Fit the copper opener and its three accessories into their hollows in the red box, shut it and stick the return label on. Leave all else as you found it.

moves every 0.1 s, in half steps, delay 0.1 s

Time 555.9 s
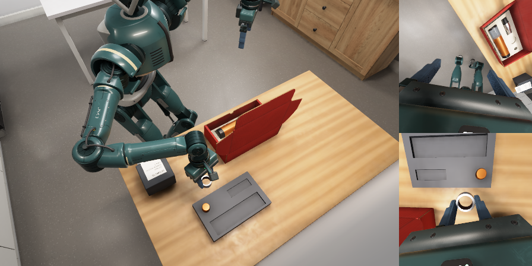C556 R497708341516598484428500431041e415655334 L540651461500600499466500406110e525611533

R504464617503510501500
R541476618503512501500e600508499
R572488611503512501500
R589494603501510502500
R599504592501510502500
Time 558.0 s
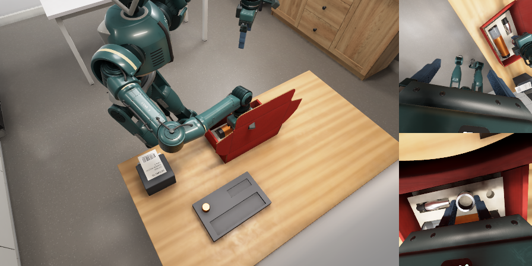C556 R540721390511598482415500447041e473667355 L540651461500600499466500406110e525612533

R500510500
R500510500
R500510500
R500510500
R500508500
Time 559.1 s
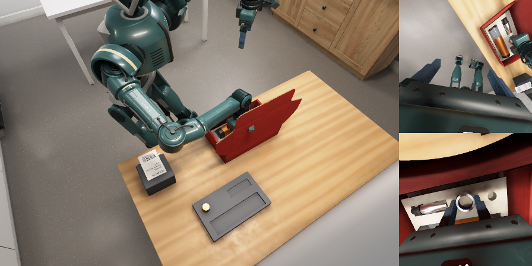C556 R540725390511598482415500447046e473669356 L540651461500600499466500406110e525612533

hold
R495488499
R490462499
R471434492
R435422479
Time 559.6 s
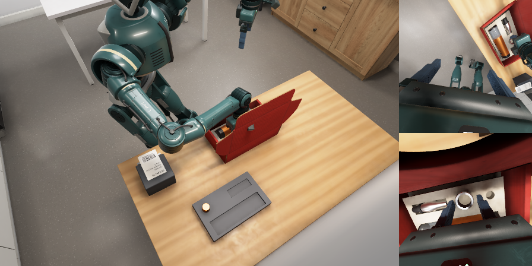C556 R539721390511598482415500447052e473667355 L540651461500600499466500406110e525612533

R409426462
R397438446
R395450433
R396462423
R400472413
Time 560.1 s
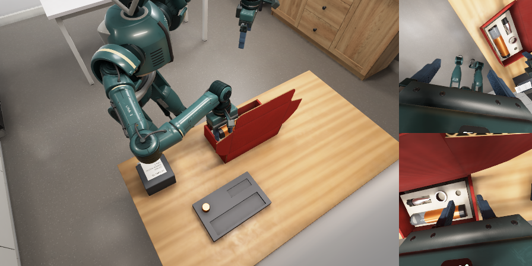C556 R514703377512598482415500447052e446658338 L540651461500600499466500406110e525612533

R405478406
R419488395
R442502383
R472520374498502501500
R503532374
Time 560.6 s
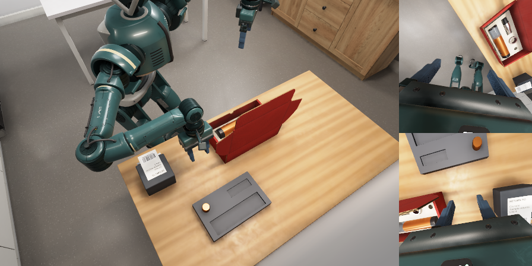C556 R494700350511598483415500447052e416654334 L540651461500600499466500406110e525612533

R524542378
R536546379
R533552397e529508498
R524558429
R516548462
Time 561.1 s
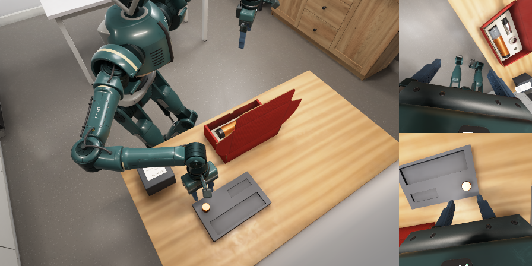C556 R500711322511598483415500448052e418656334 L540651461500600499466500406110e525612533

R508528486
R503510498
hold
hold
R501500502
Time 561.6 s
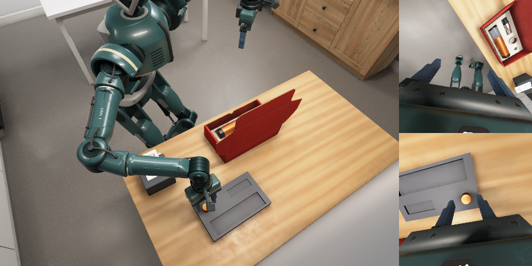C556 R502718316511598482415500448052e421658334 L540651461500600499466500406110e525611533

hold
R501510502500500500489
R499528503
R498542501
R498546501
R500536500
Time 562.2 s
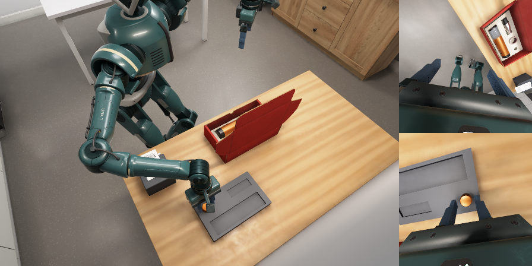C556 R502724317511598482415500448041e421659334 L540651461500600499466500406110e525611533

R501518502
hold
hold
hold
R499500498500500500478
hold
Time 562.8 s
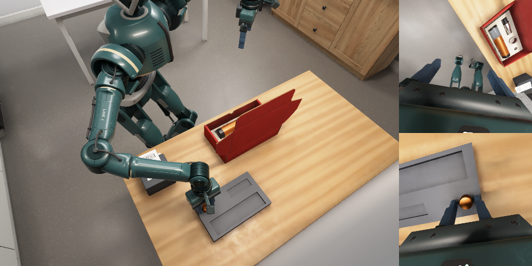C556 R502728317511598482415500448041e422660334 L540651461500600499466500406110e525611533

hold
hold
hold
hold
R500486500
R500460500
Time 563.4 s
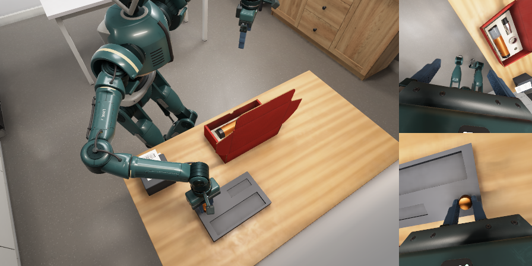C556 R502727317511598482415500448029e422660334 L540651461500600499466500406110e525611533

R496438516
R489430544
R480428571
R472430588
R472432599
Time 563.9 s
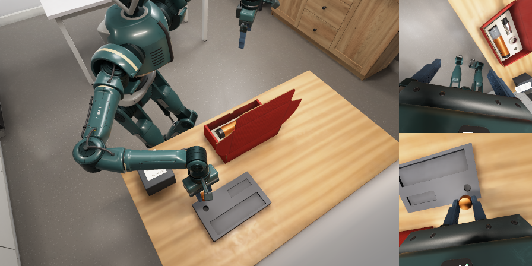C556 R499711328511598482415500448029e416655334 L540651461500600499466500406110e525611533

R476436606
R492446610503500501500
R516464614e556494496
R540480616e592500500
R561492611
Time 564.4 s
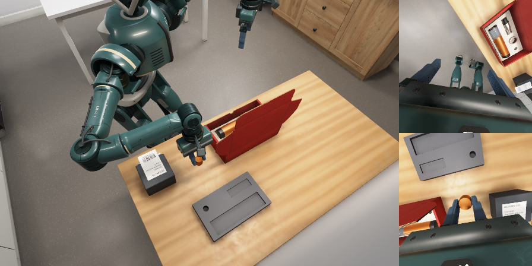C556 R497697356511598482415500448029e426654334 L540651461500600500466500406110e525611533

R576504601
R587514592502500499500
R589534577
R589558553
R573576528
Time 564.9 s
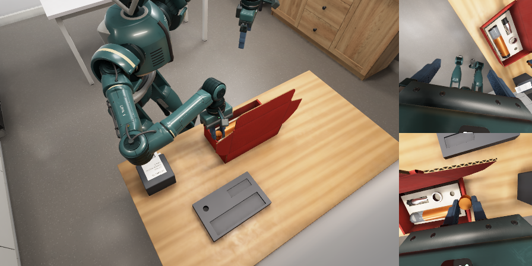C556 R516700379511598482415500448029e453657340 L540651461500600499466500406110e525611533

R546582510
R522566501
R508536498
R501512497
R499504498
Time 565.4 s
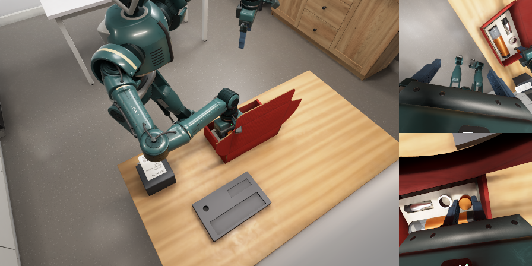C556 R527716383511598482415500448029e461665346 L540651461500600499466500406110e525611533

hold
hold
hold
R500502500
R500506500
R500510500498500501500
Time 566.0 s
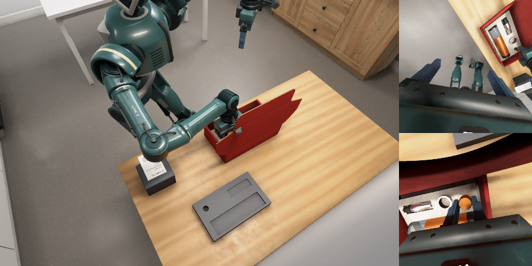C556 R527717383511598482415501448029e461665346 L540651461500600499466500406110e525611533

R498510501
R497510499
R499510498
R500510500
R501510502
